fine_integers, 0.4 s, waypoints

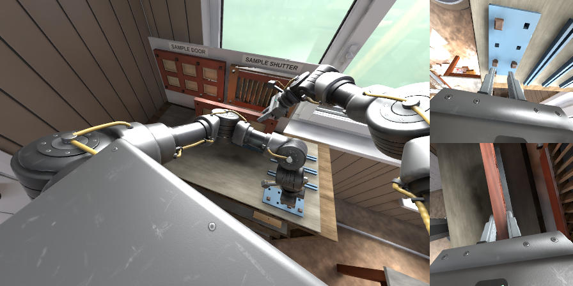R 629 137 238, -11 49 -87, 97 23 0, 22. L 418 -130 90, 14 -37 -92, 98 15 9, 28. Base. Head 34 54. Camera 108 41 707, 48 33 -81, 56 -83 0
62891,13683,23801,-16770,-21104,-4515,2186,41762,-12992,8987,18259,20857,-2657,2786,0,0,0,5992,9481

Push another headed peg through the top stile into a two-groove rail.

62832,13743,22988,-16792,-21076,-4394,0,40708,-14350,8051,17271,21759,-3819,2786,7,0,3,5979,9481
